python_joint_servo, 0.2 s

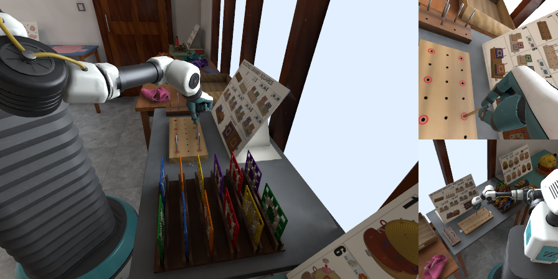R joints -9 48 98 56 -46 -14, 419 -439 105, 6 2 -100, 96 27 7, 0, tips 15 37 124, 16 53 126, 6 44 64, -10 42 58, -22 41 52. Torso joints 444. Base. Camera -79 -847 445, 68 48 -56, 59 -81 3
arm.servo_j([-0.163, 0.843, 1.706, 0.981, -0.799, -0.237])
arm.gripper.move(0.000)
arm.move_thumb(0.015, 0.037, 0.124)
arm.move_index(0.016, 0.053, 0.126)
arm.move_middle(0.006, 0.044, 0.064)
arm.move_ring(-0.010, 0.042, 0.058)
arm.move_little(-0.022, 0.041, 0.052)
torso.move(0.444)
base.move(0.000, 0.000, 0.000)

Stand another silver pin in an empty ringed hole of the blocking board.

arm.move_thumb(0.017, 0.045, 0.121)
arm.move_index(0.018, 0.046, 0.123)
arm.move_little(-0.021, 0.040, 0.052)
